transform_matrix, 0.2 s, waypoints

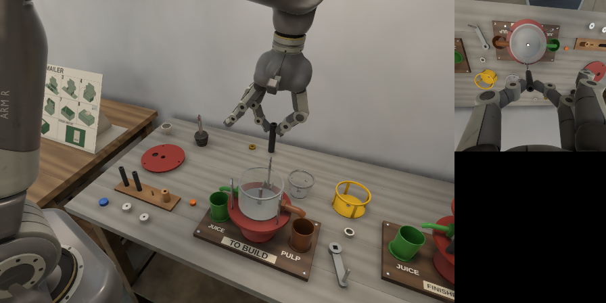R 574 -142 316, -2 7 -100, -25 97 7, 9, tips 0 -18 175, 30 101 174, 0 15 177, -30 95 176. Base. Camera 98 -404 658, 60 51 -61, 63 -77 -3
matrix: -0.968 -0.249 -0.021 0.574 -0.250 0.966 0.067 -0.142 0.003 0.070 -0.998 0.316; gripper: 0.009; thumb: 0.000 -0.018 0.175; index: 0.030 0.101 0.174; middle: 0.000 0.015 0.177; ring: -0.030 0.095 0.176
base: 0.000 0.000 0.000

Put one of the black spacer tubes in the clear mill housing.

matrix: -0.969 -0.248 -0.016 0.575 -0.248 0.967 0.062 -0.142 0.000 0.064 -0.998 0.310; gripper: 0.000; thumb: 0.000 -0.006 0.170; index: 0.030 0.107 0.171; middle: 0.000 -0.003 0.169
